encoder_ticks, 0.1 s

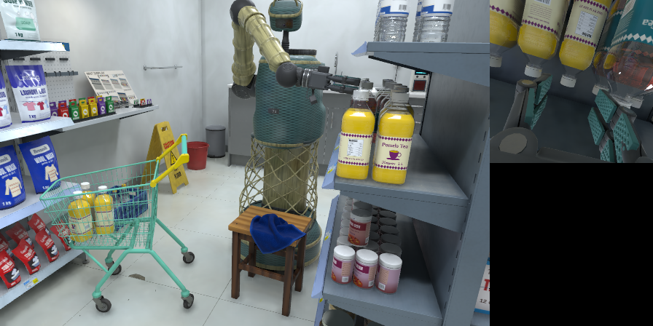R joints 136 -13 37 84 -88 51 50, 709 442 1110, -7 99 -11, -100 -7 0, 66. Torso joints 491. Base. Camera 1953 557 1195, -89 -36 -29, -38 92 2
3599,1904,2472,3005,1043,2628,2613,66,491,0,0,2048

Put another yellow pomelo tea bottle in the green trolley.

3557,1891,2531,2951,1011,2564,2628,66,491,0,0,2048
